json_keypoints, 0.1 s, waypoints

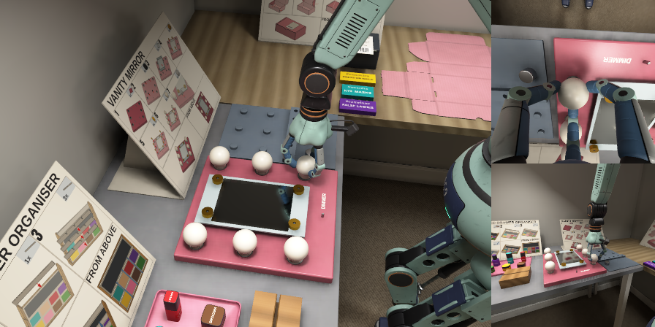R 399 -16 66, 1 -1 -100, 46 89 0, 41, tips 0 -29 146, 25 16 146, -24 14 146. Base. Camera 407 822 841, 12 -72 -68, -99 -17 1
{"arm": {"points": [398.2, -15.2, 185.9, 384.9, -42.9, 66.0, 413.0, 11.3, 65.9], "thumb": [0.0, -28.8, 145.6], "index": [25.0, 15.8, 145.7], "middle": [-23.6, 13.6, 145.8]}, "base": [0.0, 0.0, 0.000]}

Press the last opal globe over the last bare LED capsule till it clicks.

{"arm": {"points": [398.5, -16.1, 183.9, 387.9, -37.0, 63.8, 409.9, 4.6, 63.9], "thumb": [0.0, -5.5, 135.6], "index": [-2.9, -1.8, 130.0], "middle": [3.8, -2.0, 130.5]}, "base": [0.2, 0.0, 0.000]}
